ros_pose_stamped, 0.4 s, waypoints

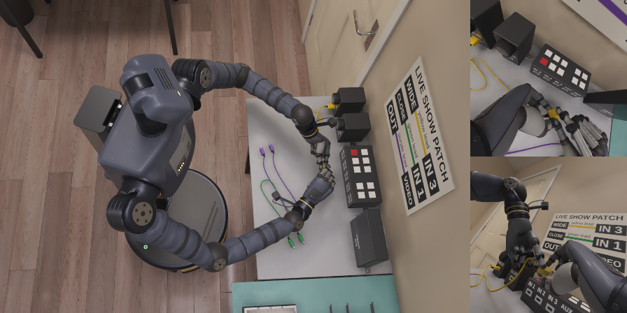R 574 189 933, 21 87 -44, 29 37 88, 13, tips 15 28 124, 15 66 125, 7 44 69, -10 40 62, -22 40 56. L 564 206 933, 35 -76 -54, -47 -65 60, 5, tips 15 -33 124, 15 -61 126, 7 -44 64, -10 -42 57, -22 -41 51. Base. Camera 388 -413 2322, -9 37 -93, 95 31 3
right_pose: {position: {x: 0.5737, y: 0.1892, z: 0.9332}, orientation: {x: 0.183, y: 0.828, z: 0.530, w: 0.009}}
right_gripper: {position: 0.0126}
right_thumb: {thumb_x: 0.0151, thumb_y: 0.0275, thumb_z: 0.1240}
right_index: {index_x: 0.0151, index_y: 0.0664, index_z: 0.1252}
right_middle: {middle_x: 0.0068, middle_y: 0.0438, middle_z: 0.0695}
right_ring: {ring_x: -0.0102, ring_y: 0.0404, ring_z: 0.0619}
right_little: {little_x: -0.0220, little_y: 0.0396, little_z: 0.0555}
left_pose: {position: {x: 0.5638, y: 0.2063, z: 0.9332}, orientation: {x: 0.866, y: -0.147, z: 0.269, w: 0.394}}
left_gripper: {position: 0.0050}
left_thumb: {thumb_x: 0.0153, thumb_y: -0.0325, thumb_z: 0.1241}
left_index: {index_x: 0.0154, index_y: -0.0607, index_z: 0.1255}
left_middle: {middle_x: 0.0066, middle_y: -0.0443, middle_z: 0.0638}
left_ring: {ring_x: -0.0097, ring_y: -0.0415, ring_z: 0.0571}
left_little: {little_x: -0.0217, little_y: -0.0413, little_z: 0.0512}
base: {forward: 0.0000, left: 0.0000, turn_left: 0.000}

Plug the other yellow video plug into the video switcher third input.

right_pose: {position: {x: 0.5705, y: 0.1774, z: 0.9390}, orientation: {x: 0.183, y: 0.828, z: 0.530, w: 0.009}}
right_gripper: {position: 0.0131}
right_thumb: {thumb_x: 0.0152, thumb_y: 0.0277, thumb_z: 0.1240}
right_index: {index_x: 0.0148, index_y: 0.0658, index_z: 0.1251}
right_middle: {middle_x: 0.0064, middle_y: 0.0435, middle_z: 0.0724}
right_ring: {ring_x: -0.0101, ring_y: 0.0405, ring_z: 0.0659}
right_little: {little_x: -0.0218, little_y: 0.0395, little_z: 0.0583}
left_pose: {position: {x: 0.5638, y: 0.2066, z: 0.9331}, orientation: {x: 0.866, y: -0.147, z: 0.269, w: 0.394}}
left_gripper: {position: 0.0000}
left_thumb: {thumb_x: 0.0192, thumb_y: -0.0657, thumb_z: 0.1086}
left_index: {index_x: 0.0226, index_y: -0.0259, index_z: 0.1076}
left_middle: {middle_x: 0.0065, middle_y: -0.0448, middle_z: 0.0635}
left_ring: {ring_x: -0.0107, ring_y: -0.0427, ring_z: 0.0560}
left_little: {little_x: -0.0212, little_y: -0.0409, little_z: 0.0517}
